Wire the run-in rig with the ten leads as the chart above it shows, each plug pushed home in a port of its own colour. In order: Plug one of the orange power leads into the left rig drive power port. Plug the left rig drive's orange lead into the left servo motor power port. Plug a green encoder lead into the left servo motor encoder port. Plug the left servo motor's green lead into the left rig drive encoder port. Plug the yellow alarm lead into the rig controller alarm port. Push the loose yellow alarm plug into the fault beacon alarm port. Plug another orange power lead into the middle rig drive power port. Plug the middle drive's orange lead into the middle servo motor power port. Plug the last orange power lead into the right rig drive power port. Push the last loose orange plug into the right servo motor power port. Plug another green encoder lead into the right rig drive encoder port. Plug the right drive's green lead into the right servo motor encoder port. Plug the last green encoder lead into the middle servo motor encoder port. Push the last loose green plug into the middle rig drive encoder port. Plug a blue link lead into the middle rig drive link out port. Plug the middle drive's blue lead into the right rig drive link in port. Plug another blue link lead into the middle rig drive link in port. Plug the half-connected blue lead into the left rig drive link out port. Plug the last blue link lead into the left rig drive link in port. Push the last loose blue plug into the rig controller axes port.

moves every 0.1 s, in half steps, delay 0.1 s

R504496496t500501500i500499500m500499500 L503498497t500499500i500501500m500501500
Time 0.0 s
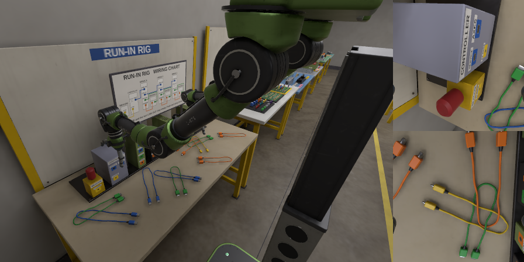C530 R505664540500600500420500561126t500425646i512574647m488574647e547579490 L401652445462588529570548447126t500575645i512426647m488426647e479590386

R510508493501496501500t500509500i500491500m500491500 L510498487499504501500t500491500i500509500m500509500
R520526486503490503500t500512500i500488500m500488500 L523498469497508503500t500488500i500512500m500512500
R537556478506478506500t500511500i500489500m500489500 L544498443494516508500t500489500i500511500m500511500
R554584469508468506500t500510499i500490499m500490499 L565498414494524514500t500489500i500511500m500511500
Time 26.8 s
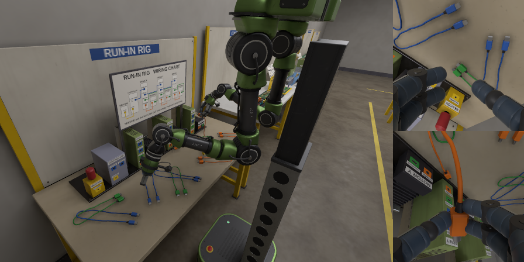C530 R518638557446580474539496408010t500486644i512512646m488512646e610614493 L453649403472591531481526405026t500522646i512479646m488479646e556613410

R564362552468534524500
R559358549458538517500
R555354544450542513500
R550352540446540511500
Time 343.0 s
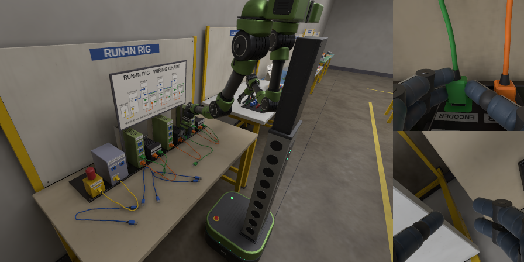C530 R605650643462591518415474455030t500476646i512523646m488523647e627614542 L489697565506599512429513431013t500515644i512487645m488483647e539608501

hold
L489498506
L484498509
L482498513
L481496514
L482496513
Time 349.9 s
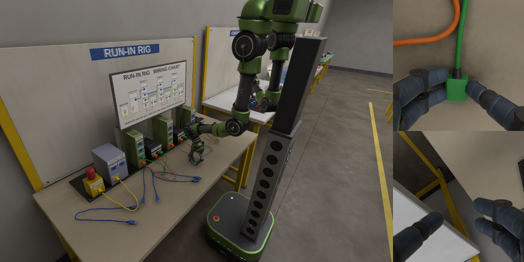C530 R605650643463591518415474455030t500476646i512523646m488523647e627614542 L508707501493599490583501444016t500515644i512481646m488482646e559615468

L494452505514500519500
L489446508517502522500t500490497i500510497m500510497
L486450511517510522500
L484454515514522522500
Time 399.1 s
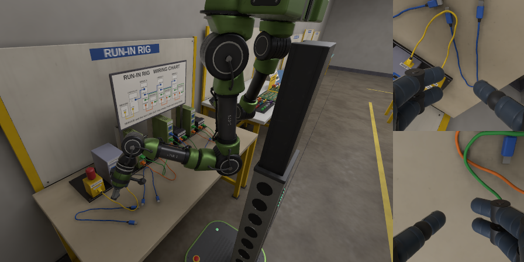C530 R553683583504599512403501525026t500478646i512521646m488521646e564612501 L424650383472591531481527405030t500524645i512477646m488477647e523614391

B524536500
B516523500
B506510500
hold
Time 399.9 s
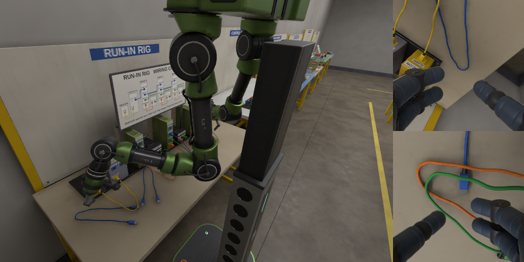C530 R539683578503599512403500525026t500478646i512521646m488521646e552612497 L411650378472591531481527405030t500524645i512477646m488477647e512614386

hold
hold
hold
hold
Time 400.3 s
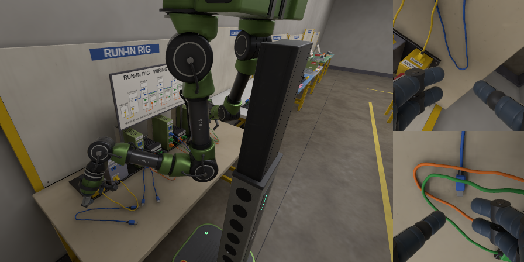C530 R537683577504599512403501525026t500478646i512521646m488521646e552612497 L409651377472591531481527405030t500524645i512477646m488477647e512614386

hold
hold
hold
R500500497
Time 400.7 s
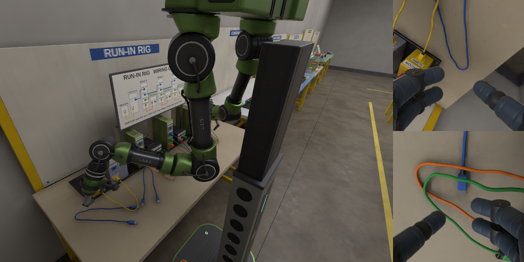C530 R538683577504599512403501525026t500478646i512521646m488521646e552612497 L409650378472591531481527405030t500524645i512477646m488477647e512614386

R502512499
R504530499
R504550499
R504562499
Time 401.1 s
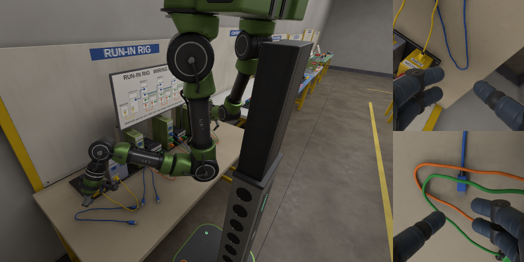C530 R538686578504599512403501525026t500478646i512521646m488521646e552612498 L409650378472591531481527405030t500524645i512477646m488477647e512614386

R503562498501500502500
R503552498
R503534498
hold
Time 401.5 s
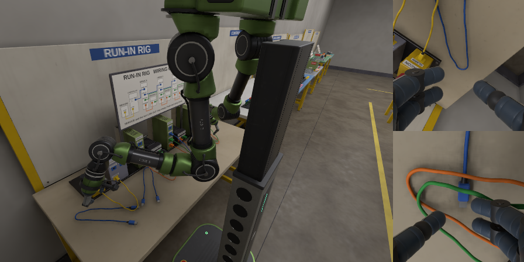C530 R539695577503599512403500525026t500478646i512521646m488521646e551611500 L409650378472591531481527405030t500524645i512477646m488477647e512614386

hold
hold
hold
R498480494t500505500i500493500m500492500
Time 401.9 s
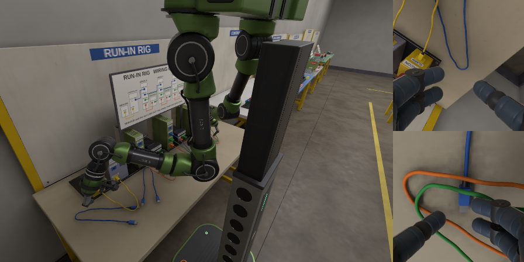C530 R539696577503599512403500525026t500478646i512521646m488521646e551611500 L409650378472591531481527405030t500524645i512477646m488477647e512614386

R493460490501498502500i500490500m500490500
R487428485505494504500t500505500i500494500m500495500
R482402479512492506500t500505500i500495500m500495500
R479378471519492509500t500505500
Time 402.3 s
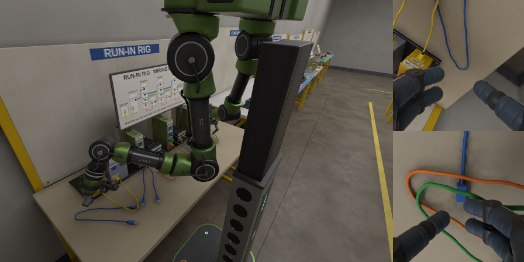C530 R537688576501599514403498523012t500484646i512513646m488513647e553612495 L409650378472591531481527405030t500524645i512477646m488477647e512614386

R475366466524492512500t500504498i500497499m500496499
R468368459523490511500t500502500i500499500m500499500
R458388454516490508500t500505498i500496499m500496498
R456460453502490503500t500510496i500493497m500492497
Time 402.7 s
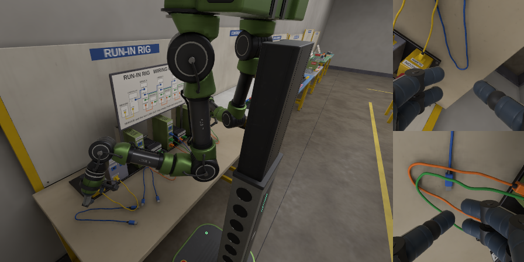C530 R532668571495597526402491517005t500488645i512511646m488510646e557615483 L409650377472591531481527405030t500524645i512477646m488477647e512614386

R455538456487490499500t500501500i500499500m500499500
R459602461471490494500t500496502i500503501m500504501
R463630467461490491500i500504502m500505502
R471632474463494490500
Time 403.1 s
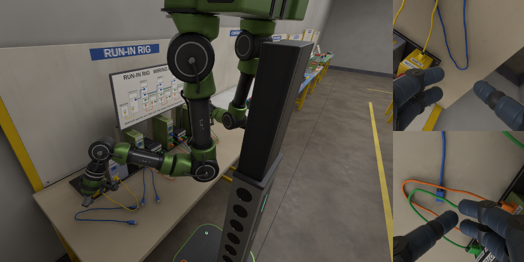C530 R525678564496599515401494513004t500489645i512510646m488510646e555614485 L409651378472591531481527405030t500524645i512477646m488477647e512614386

R477624479468496491500
R487600485479498495500
R493576490488500497500
R498546494
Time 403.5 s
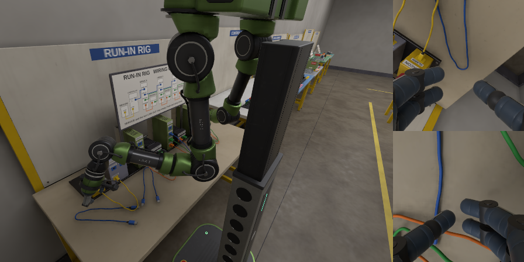C530 R522695562500600501401500511006t500488645i512511646m488511646e549612494 L409651378472591531481527405030t500524645i512477646m488477647e512614386

hold
hold
hold
hold
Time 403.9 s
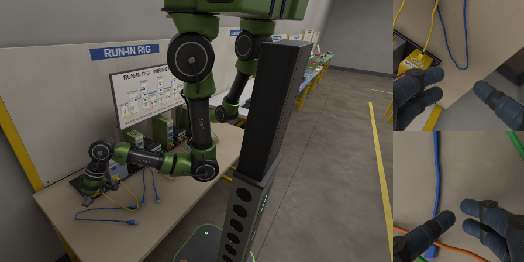C530 R522698561501600500401501512006t500488645i512511646m488511646e548612495 L409650378472591531481527405030t500524645i512477646m488477647e512614386

R502516499
R503534498500500503500
R506548495
R513550491
R532536476
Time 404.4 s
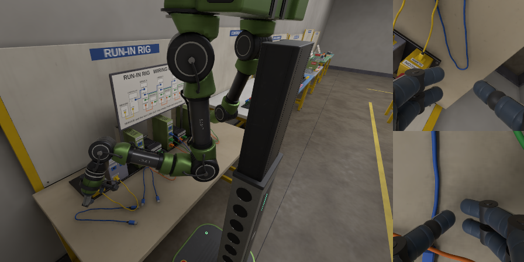C530 R522703561500600499401500512006t500488645i512511646m488511646e547611497 L409651378472591531481527405030t500524645i512477646m488477647e512614386

R555520460
R574508445
R585502437
R590502434
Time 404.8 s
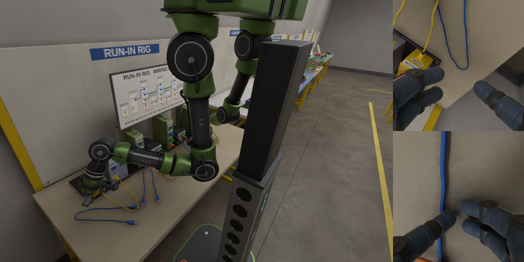C530 R530707555499600500401499512004t500489645i512511646m488511646e553614489 L409651378472591531481527405030t500524645i512477646m488477647e512614386

R592502432t500498501
R593502434
R591498435t500497501
R582486440t500496502
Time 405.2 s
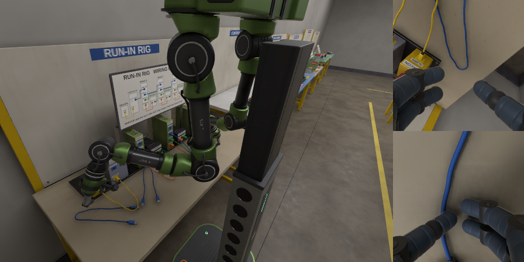C530 R544707546499600500401499512004t500490644i512511646m488511646e561615475 L409651378472591531481527405030t500524645i512477646m488477647e512614386

R569472449
R547454466
R526446481t500501500
R510458493
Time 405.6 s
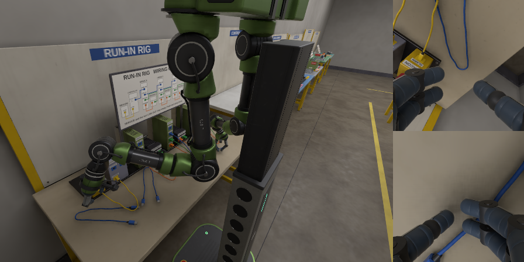C530 R554703538499600500401499512007t500486646i512511646m488511646e565615465 L409650378472591531481527405030t500524645i512477646m488477647e512614386

R503476498t500501499
R502490499
hold
R502498499
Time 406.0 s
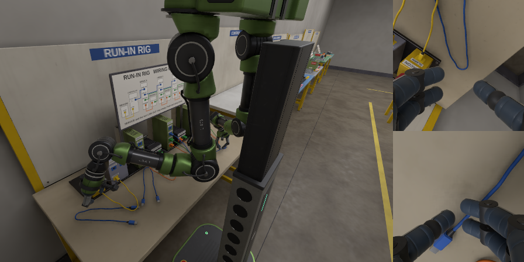C530 R555698538499600500401499512006t500488645i512511646m488511646e566615463 L409651378472591531481527405030t500524645i512477646m488477647e512614386

hold
R503498500502502499500t500496500i500505500m500505500
R504496505502510499500t500491500i500510500m500510500
R507490510503524498500
R511484519508544497500
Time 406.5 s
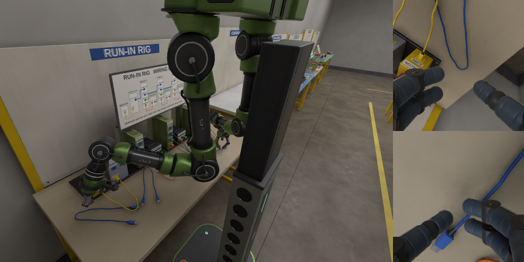C530 R555698538500600500401500514017t500482645i512516646m488516646e565615464 L409651377472591531481527405030t500524645i512477646m488477647e512614386

R517480527509560496500
R522482536512574496500t500499500
R526488543514582495500
R526496543514584495500
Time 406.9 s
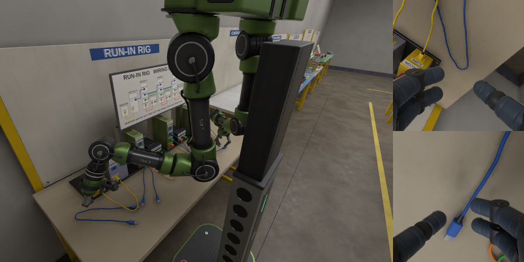C530 R557695542503600505410500544025t500479645i512520646m488520647e563615469 L409651378472591531481527405030t500524645i512477646m488477647e512614386

R527502540512580496500
R523506531512566499500
R517508523510550500500
R509506513507530500500
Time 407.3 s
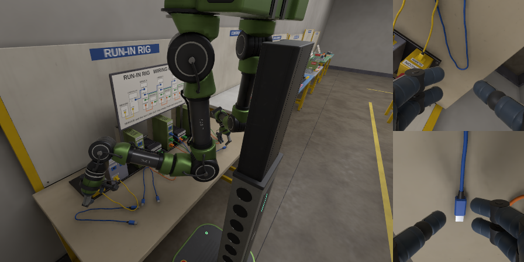C530 R561696549508599510436497577025t500479645i512520646m488520647e562615476 L409650378472591531481527405030t500524645i512477646m488477647e512614386

hold
hold
hold
hold
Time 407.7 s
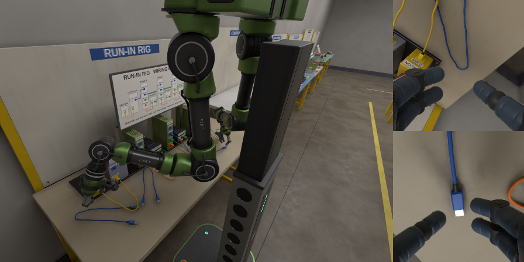C530 R562697550509599511443496582025t500479645i512520646m488520647e561615477 L409650378472591531481527405030t500524645i512477646m488477647e512614386

R500514500496498501500
R500530500492496499500
R500542500492494499500
R500544500493494498500
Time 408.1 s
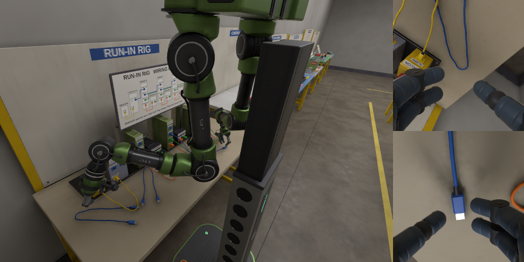C530 R562700550509599508442498582025t500478645i512520646m488520647e561615480 L409650378472591531481527405030t500524645i512477646m488477647e512614386

R500542500
R500534500t500504500i500496500m500496500
R502524499t500505500m500495500
R500514497i500496500m500495500
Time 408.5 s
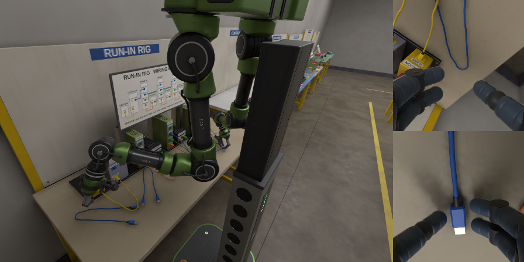C530 R562706550510599507441500581020t500481645i512518646m488518647e560615483 L409650378472591531481527405030t500524645i512477646m488477647e512614386

R502506499t500505500i500495500m500495500
R502502499t500505500m500495500
Rt500505500i500496500m500495500
Rt500501499i500499500m500499499
Rt500507496i500495498m500494497
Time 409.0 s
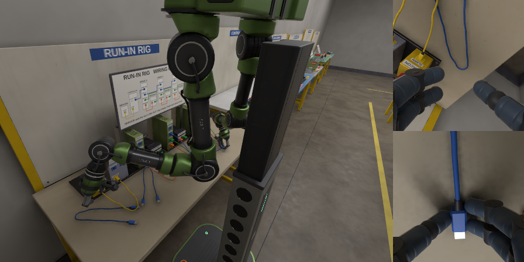C530 R562707550510599507441500581013t500485646i512515647m488514647e560615484 L409651378472591531481527405030t500524645i512477646m488477647e512614386

Rt500513493i500490496m500489495
Rt500517492i500487495m500486494
Rt500515494m500487495
R500498497i500489496m500488495
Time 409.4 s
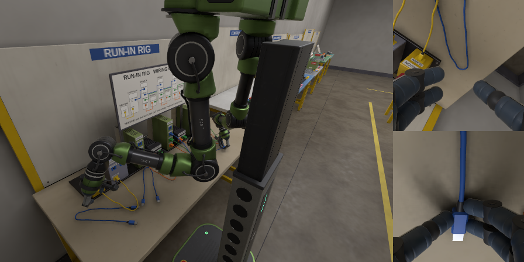C530 R562707550510599507441500581009t500487644i512513646m488514646e560615484 L409651378472591531481527405030t500524645i512477646m488477647e512614386

R493484498501500502500t500509497i500493498m500491497
R483470497504500502500
R474456499508500504500
R472452499511500504500t500510496i500492497
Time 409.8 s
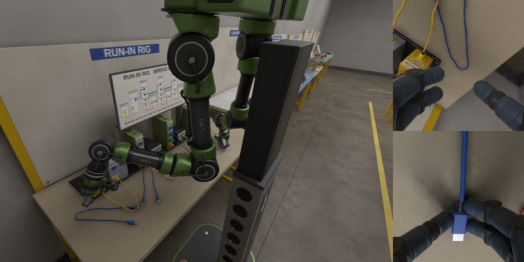C530 R560704550509599508441499581010t500487644i512514646m488514646e560615481 L409650378472591531481527405030t500524645i512477646m488477647e512614386

R473450500514496505500
R474450505514488505500
R476448508512468503500
R475446513511450502500
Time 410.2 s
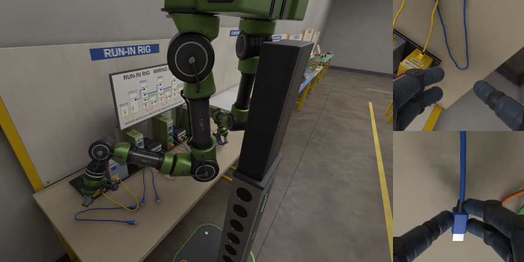C530 R556697551506599515438492578010t500487644i512514646m488514646e561615475 L409651378472591531481527405030t500524645i512477646m488477647e512614386

R471440519513430498500
R468434524514418495500
R463432527517410493500
R460434530516408491500
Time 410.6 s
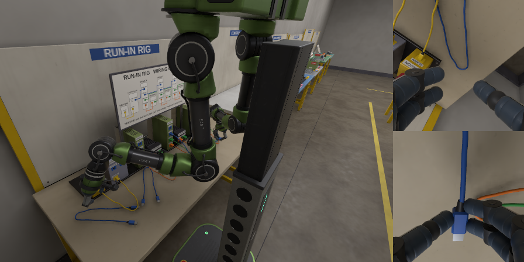C530 R551688554500597523414488550010t500487644i512514646m488514646e563615469 L409650378472591531481527405030t500524645i512477646m488477647e512614386

R455438533514406489500t500511496
R450442537512406486500t500510496
R448446541508406484500
R446448545505408484500
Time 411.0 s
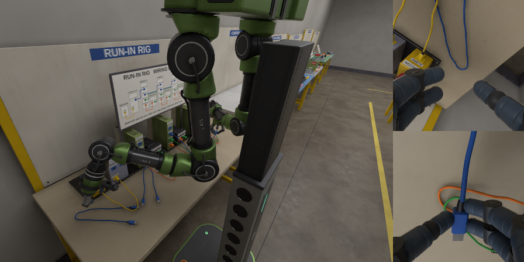C530 R543678560493596528400492502010t500487644i512514646m488514646e565615466 L409651377472591531481527405030t500524645i512477646m488477647e512614386

R444450546500408483500
R443452547497408485500
R443454547492406486500
R444456546489406486500
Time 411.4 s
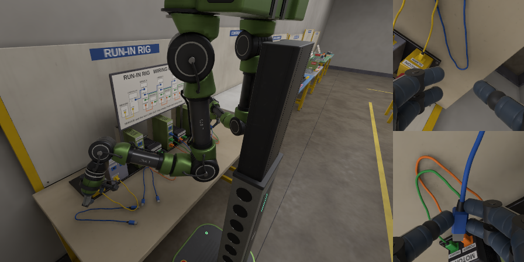C530 R534671567488597522411500454010t500487644i512514646m488514646e564615470 L409651378472591531481527405030t500524645i512477646m488477647e512614386

R444454549489406488500
R442456550487410492500
R433464557484432495500
R423474561482458496500
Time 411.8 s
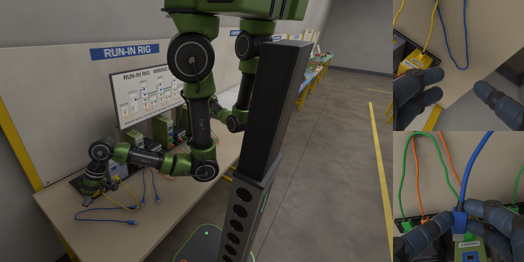C530 R525664574486599509444500417010t500487644i512514646m488514646e559615479 L409651378472591531481527405030t500524645i512477646m488477647e512614386

R428486558
R440494547490494497500m500490496
R461498528
hold
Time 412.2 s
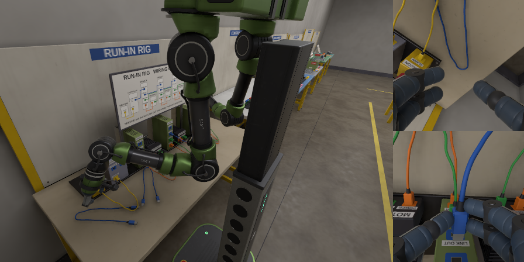C530 R514662583488599500455494411010t500487644i512514646m488514646e552613492 L409651378472591531481527405030t500524645i512477646m488477647e512614386

Rm500491497
R499496498501500502500
hold
hold
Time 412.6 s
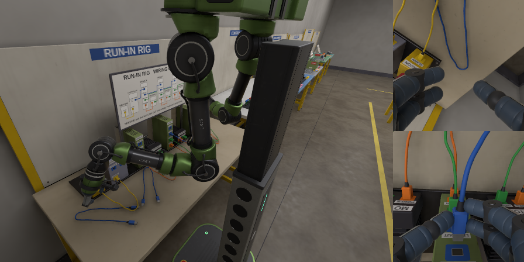C530 R512662584488599499455494411010t500487644i512514646m488514646e552613493 L409650378472591531481527405030t500524645i512477646m488477647e512614386

R502500499
hold
hold
hold
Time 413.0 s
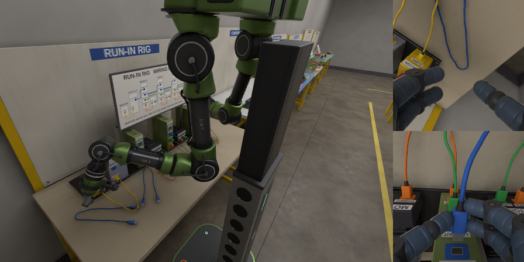C530 R512662584488599500455494411010t500487644i512514646m488514646e552613492 L409651378472591531481527405030t500524645i512477646m488477647e512614386

R497498502497500500500
R490498507
R486498511
R484498512497500500500
R484500512
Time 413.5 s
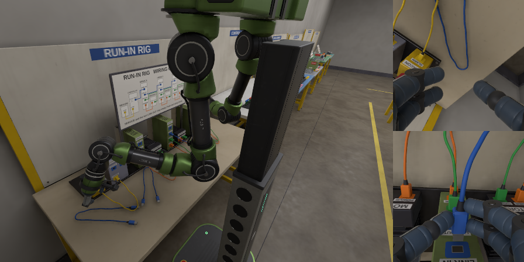C530 R511662585488599498455493411010t500487644i512514646m488514646e550612495 L409650378472591531481527405030t500524645i512477646m488477647e512614386

R486498511
R487498509
R489498508
R489498508
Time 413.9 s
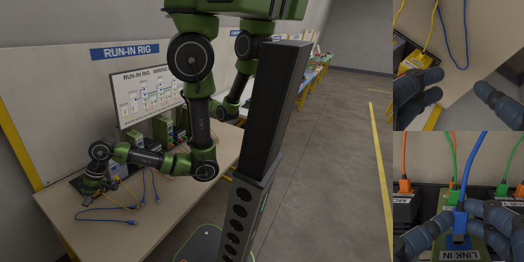C530 R508662587488599497455492411010t500487644i512514646m488514646e549611497 L409650378472591531481527405030t500524645i512477646m488477647e512614386

R489498508
hold
R494498505t500511496i500491497m500489496
Rt500512495i500489496m500487495
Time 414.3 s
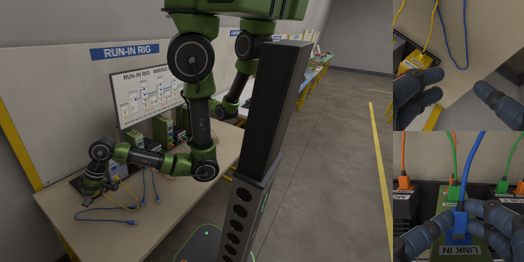C530 R507662588488599497455492411010t500488644i512514646m488514647e548611499 L409650377472591531481527405030t500524645i512477646m488477647e512614386

Rt500514493i500488495m500486494
Rt500514494
hold
Rt500514494
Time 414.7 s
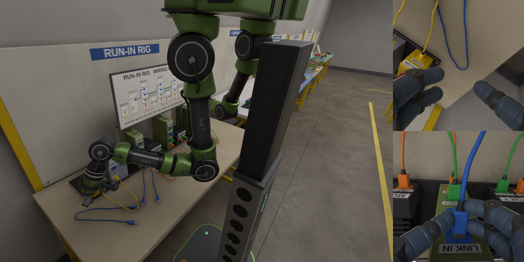C530 R506662588488599497455492411009t500488644i512514646m488514647e547611499 L409650378472591531481527405030t500524645i512477646m488477647e512614386

hold
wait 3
R494498505
R487498509
R482498513
